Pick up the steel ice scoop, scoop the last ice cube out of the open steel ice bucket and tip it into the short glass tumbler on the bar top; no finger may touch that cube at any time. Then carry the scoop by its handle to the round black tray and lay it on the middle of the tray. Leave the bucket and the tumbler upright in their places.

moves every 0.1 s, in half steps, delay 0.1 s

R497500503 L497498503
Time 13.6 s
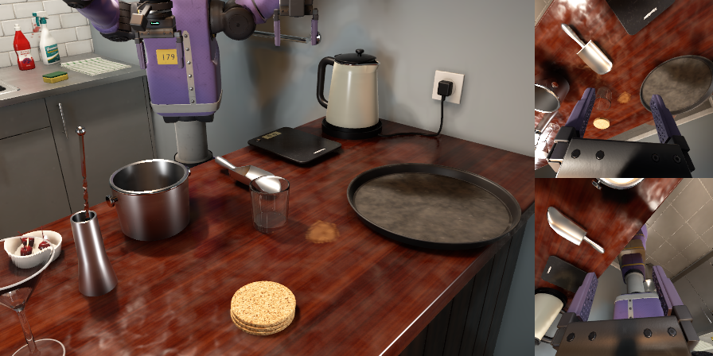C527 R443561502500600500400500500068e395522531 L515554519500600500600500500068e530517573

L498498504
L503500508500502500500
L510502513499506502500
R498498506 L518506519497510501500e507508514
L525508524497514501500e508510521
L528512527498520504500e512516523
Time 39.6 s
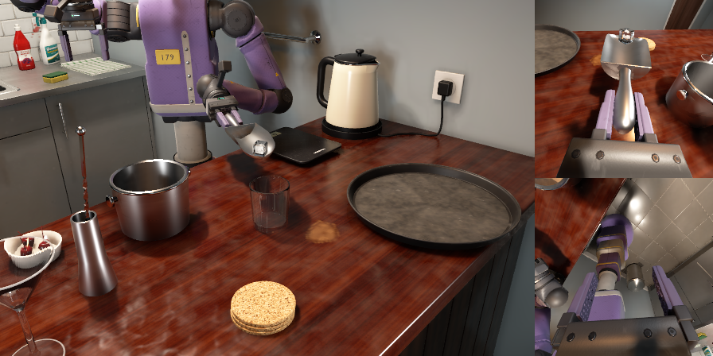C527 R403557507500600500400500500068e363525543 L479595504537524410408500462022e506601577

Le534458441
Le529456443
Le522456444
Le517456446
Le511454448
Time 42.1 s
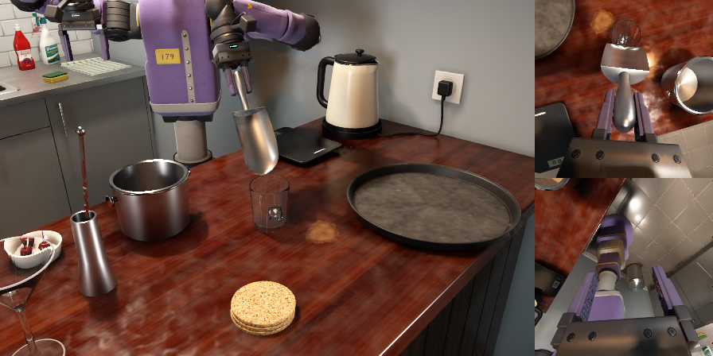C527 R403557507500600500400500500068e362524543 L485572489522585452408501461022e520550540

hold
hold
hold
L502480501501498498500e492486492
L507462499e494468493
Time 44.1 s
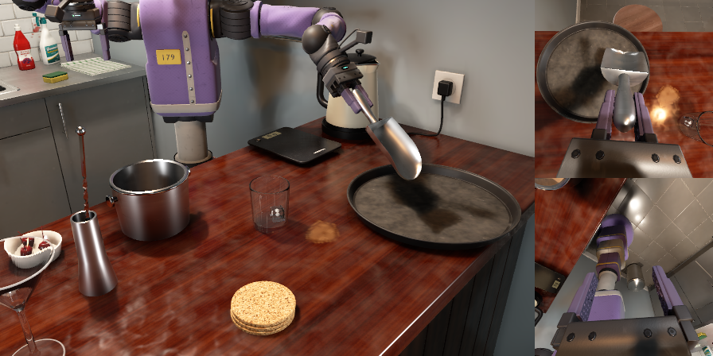C527 R404557507500600500400500500068e363524543 L551581484549562439420503440022e537550569

L581542498488490493500
L578548497488490493500
L571556496488492493500
L557566494492494494500
L541574496495494496500
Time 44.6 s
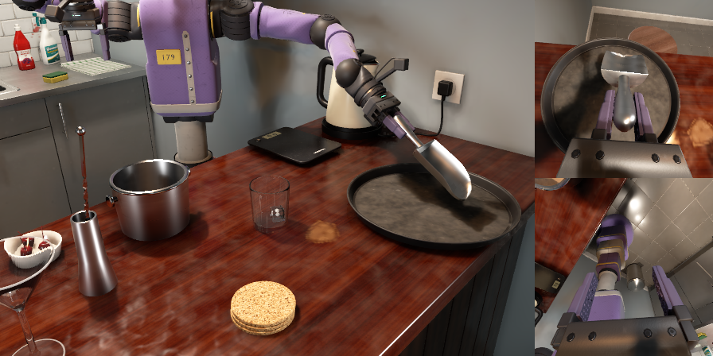C527 R404557507500600500400500500068e362524543 L573595482557552437426501433022e536555567

L520568500497496497500
L500558504
L488550512
L482546516
L483544519
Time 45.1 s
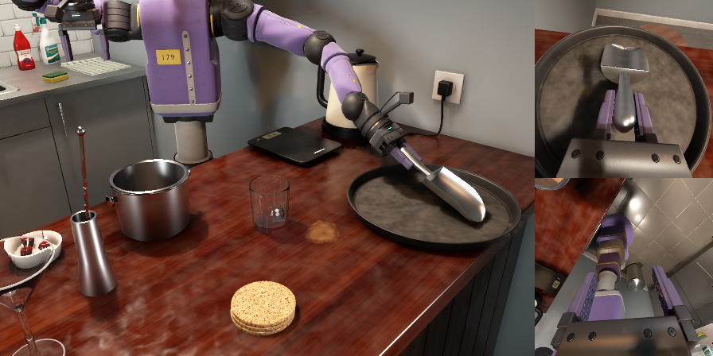C527 R403557507500600500400500500068e362524543 L576612482560550437427501431022e532563560

L484544517
L486542513
L488540512
L492528509
L493512506
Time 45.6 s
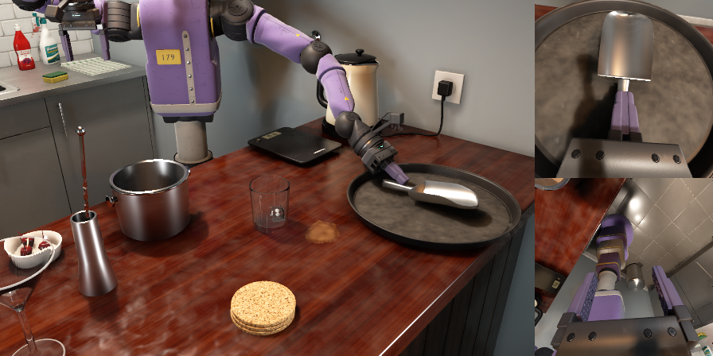C527 R403557507500600500400500500068e363524543 L574623485560549437427501431000e530569560

L497498503502500501500
L499498502
hold
hold
hold
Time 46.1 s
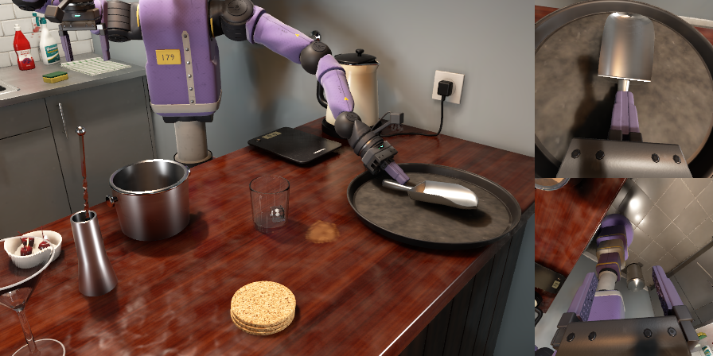C527 R403557507500600500400500500068e363524543 L574623485560549437427501431000e530570560

hold
L496494505500500500540
L493492506500500500540
L492492509500500500540
L491494511500500500540
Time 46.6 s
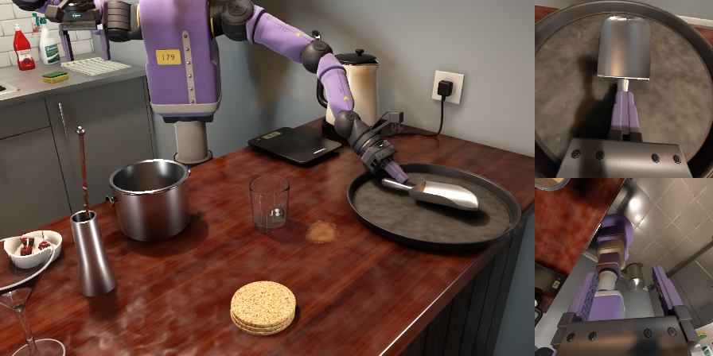C527 R404557507500600500400500500068e363524543 L574622485560550437427501431000e530569561

L492496509500500500540
L494496504500500500540
L497498503500500500534
hold
hold
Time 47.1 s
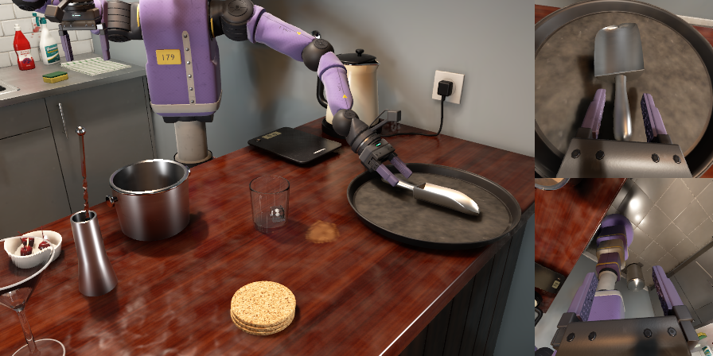C527 R403557507500600500400500500068e363524543 L573622486560550437427501431049e531568562

hold
L498496504
L496498505
L490510509498492499500
L486520512497484501500
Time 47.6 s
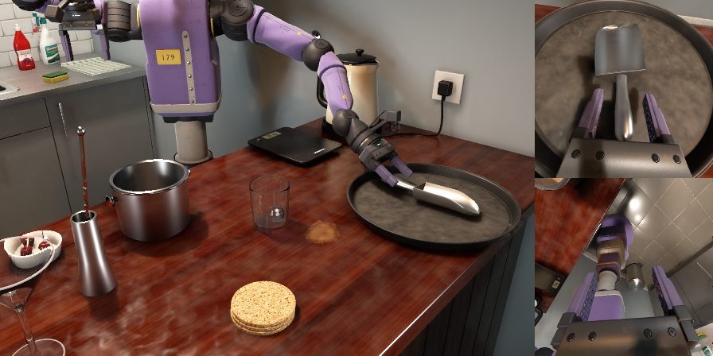C527 R403557507500600500400500500068e362524543 L572622486561550438428501431049e531568562

L490524509499484502500
L495520507500486500500
L498512506500490500500
hold
hold
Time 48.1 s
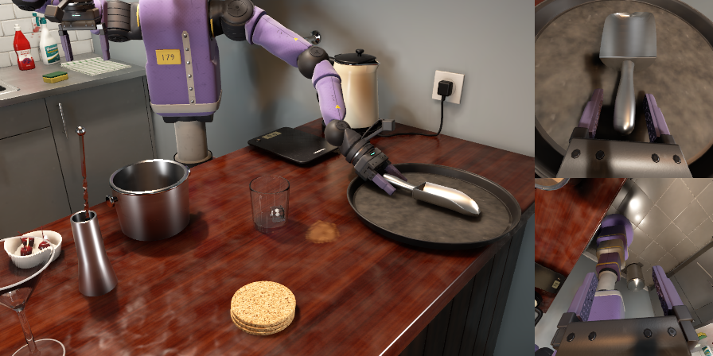C527 R403557507500600500400500500068e363524543 L571628488567550445437500422049e528572559

hold
L495496502498500499460
L495496502498500499460
L497496503498500499460
L497496503498500499461
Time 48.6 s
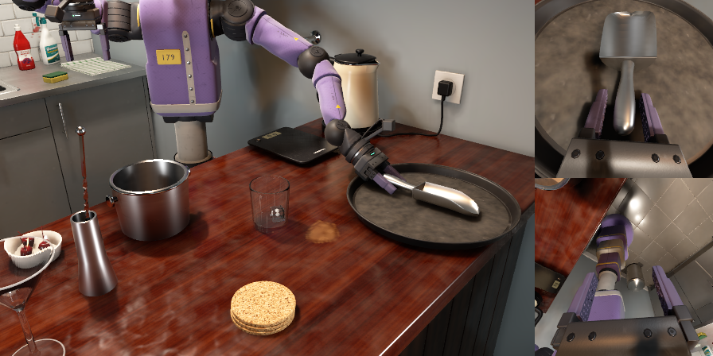C527 R404557507500600500400500500068e363524543 L571628487567550445437500422032e528572559

hold
hold
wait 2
L497488501
L496480498
L497478492
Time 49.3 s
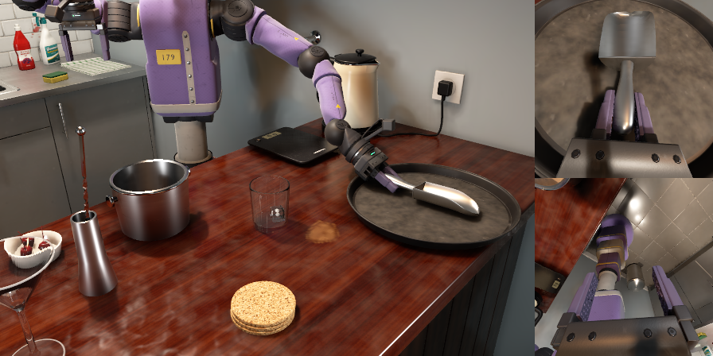C527 R403557507500600500400500500068e362524543 L571627487567550445437500423022e528572559

L496484485
L495494482
L494504484
L495510491
L496512500
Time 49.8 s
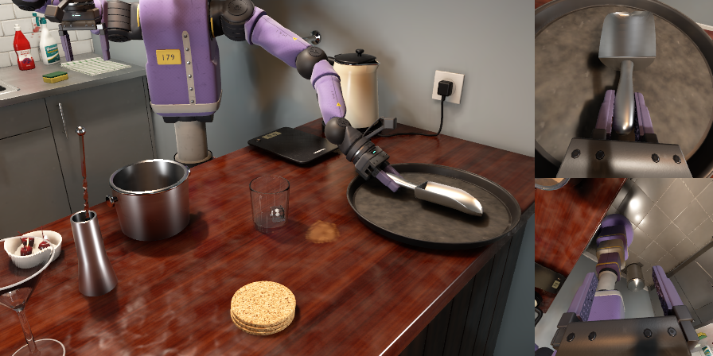C527 R403557507500600500400500500068e362524543 L571625483567550445437500422022e526572556

L496508505
hold
hold
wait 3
L494494504
hold
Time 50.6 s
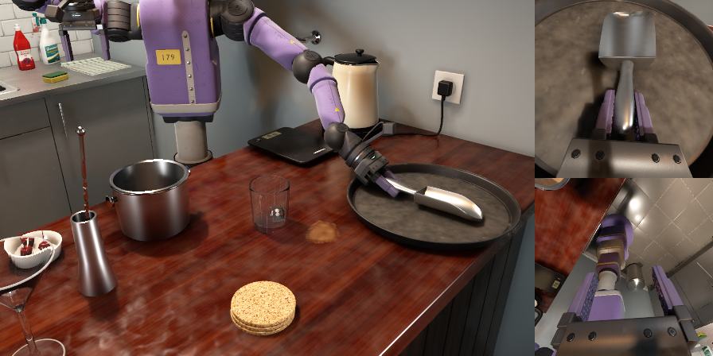C527 R403557507500600500400500500068e363524543 L571628482567550445437500422022e524574555

hold
hold
L497496503499500497527
hold
L496496505500500500500
hold
